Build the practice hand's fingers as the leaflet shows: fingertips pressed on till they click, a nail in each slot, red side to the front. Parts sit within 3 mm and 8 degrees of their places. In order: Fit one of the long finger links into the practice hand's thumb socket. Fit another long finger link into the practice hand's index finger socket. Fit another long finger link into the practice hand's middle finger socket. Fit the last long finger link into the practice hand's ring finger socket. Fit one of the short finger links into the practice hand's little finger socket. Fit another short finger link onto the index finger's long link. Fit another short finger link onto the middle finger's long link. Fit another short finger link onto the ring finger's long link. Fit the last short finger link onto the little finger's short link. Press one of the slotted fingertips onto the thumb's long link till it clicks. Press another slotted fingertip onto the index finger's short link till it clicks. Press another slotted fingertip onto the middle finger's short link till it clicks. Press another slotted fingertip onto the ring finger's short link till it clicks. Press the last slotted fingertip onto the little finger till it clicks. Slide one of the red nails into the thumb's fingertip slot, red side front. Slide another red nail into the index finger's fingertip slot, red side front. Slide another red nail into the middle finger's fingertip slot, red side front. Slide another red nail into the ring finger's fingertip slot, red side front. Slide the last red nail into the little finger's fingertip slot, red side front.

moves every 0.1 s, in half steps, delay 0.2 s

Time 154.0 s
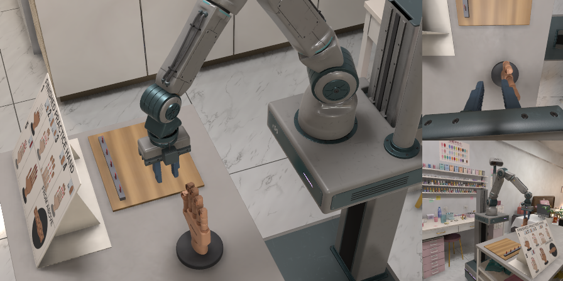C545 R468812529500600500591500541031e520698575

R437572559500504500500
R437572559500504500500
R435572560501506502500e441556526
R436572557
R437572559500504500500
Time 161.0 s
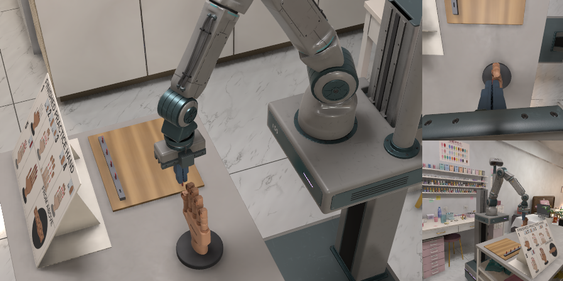C545 R478818530500600500590500544001e521697575

R498506501
R500502500
hold
hold
R500506500502500499500
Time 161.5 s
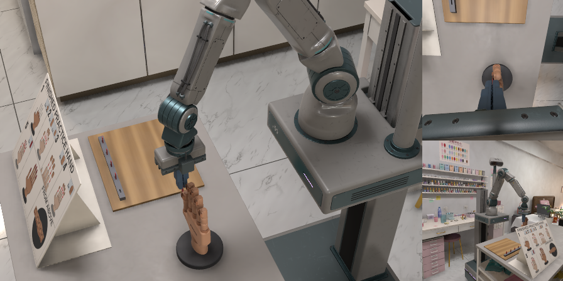C545 R478821530500600500590500544001e519698574

R501512502502502499500
R501514502
R501512502
R500510500
R500510500
R500510500
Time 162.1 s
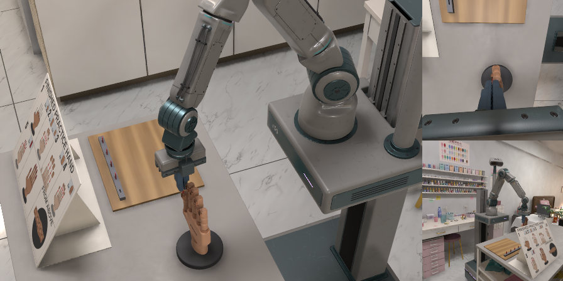C545 R478823530500600501590499543001e518699573

R500510500
R500510500
R500512500
hold
hold
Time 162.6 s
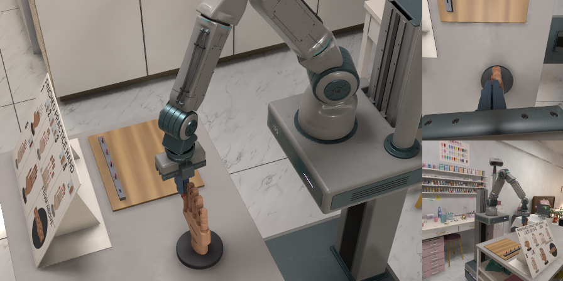C545 R478826530500600501590499543001e516701572

R500500500
hold
R500500500499500498513
hold
hold
hold
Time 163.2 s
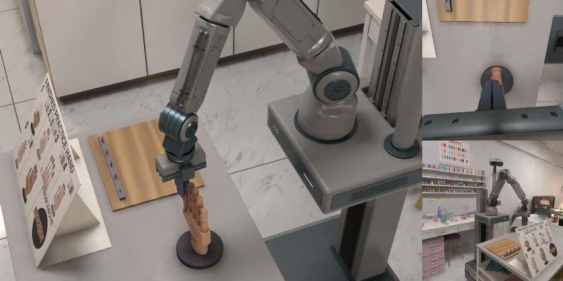C545 R478827530501600501590499543010e516701572

R500498500
R498486501501500502500
R495472504499500503500
R482454518
R462448536
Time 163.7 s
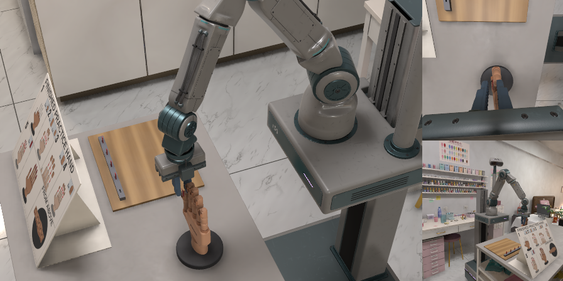C545 R478826530501600501590499543014e516701572

R437464554e496500542
R425492565500502500500e473516542
R420522569500504500500e456530537
R422540568500504500500
R428554563500504500500
